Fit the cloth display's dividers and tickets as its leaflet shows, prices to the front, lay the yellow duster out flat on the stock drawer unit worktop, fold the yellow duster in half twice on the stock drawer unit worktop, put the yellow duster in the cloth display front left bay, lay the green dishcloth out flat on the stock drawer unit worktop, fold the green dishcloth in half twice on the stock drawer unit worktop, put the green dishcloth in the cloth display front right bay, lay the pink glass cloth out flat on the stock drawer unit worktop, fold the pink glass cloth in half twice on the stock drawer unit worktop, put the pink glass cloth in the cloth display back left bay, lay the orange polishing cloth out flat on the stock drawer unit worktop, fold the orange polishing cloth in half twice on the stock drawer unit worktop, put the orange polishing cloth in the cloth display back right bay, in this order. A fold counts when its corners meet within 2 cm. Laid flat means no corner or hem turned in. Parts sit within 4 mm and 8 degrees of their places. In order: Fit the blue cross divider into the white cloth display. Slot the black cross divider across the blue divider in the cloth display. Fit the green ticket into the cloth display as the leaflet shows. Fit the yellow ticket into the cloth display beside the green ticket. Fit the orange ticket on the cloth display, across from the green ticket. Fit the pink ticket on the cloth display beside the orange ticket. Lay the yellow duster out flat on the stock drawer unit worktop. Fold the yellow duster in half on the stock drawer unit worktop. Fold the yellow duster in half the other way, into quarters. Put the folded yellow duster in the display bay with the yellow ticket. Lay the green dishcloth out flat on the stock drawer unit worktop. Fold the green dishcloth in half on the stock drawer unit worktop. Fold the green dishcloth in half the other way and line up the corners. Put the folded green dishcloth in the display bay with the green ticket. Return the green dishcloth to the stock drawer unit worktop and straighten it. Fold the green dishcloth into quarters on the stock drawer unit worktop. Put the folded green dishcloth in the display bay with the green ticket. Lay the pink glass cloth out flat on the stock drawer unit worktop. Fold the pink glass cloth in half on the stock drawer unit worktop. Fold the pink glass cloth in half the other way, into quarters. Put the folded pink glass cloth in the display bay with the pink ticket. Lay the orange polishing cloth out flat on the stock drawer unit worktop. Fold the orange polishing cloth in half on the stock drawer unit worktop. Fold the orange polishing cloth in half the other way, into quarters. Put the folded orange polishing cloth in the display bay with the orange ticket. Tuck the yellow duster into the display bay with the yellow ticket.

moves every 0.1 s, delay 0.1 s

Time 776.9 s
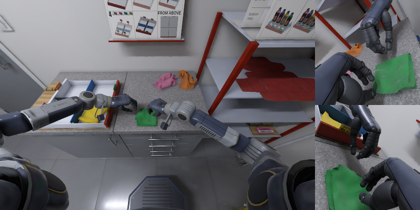C552 R491639342475595521428467561008t515536624i524558626m507558626r490540566l479539560e590614279 L464639351537592513414540468010t515465624i523440625m506440625r490460566l478461559e384572278 E500552

R484500496500514500500 L509504512501515496500t501495498i500502499m500502499
R484501499500514500500 L510505512501515496500t500501501i500501501m500501501
R483503501500515499500e471511503 L512507511501514496500t500498500i500501500m500501500
R482504502500515499500e471506507 L514509510501514497500t500494498i500502499m500503499r500500498l500500498
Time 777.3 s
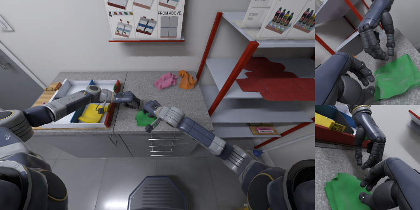C552 R484640342481595525442469575008t515536624i524558626m507558626r490540566l479539560e577622277 L468642356545589506412546488006t515463624i523442625m506442625r490460566l478461559e393579289 E500552

R482504503500515499500 L515510509500514497500t500499500i500501500m500502500r500500501l501500500
R483505503500515499500 L514510508500513497500t500503501m500500501r500500501
R484506503500512500500 L511513505500509498500m500499501l500500501
R487507502500508500500 L507515502500505499500t500502501
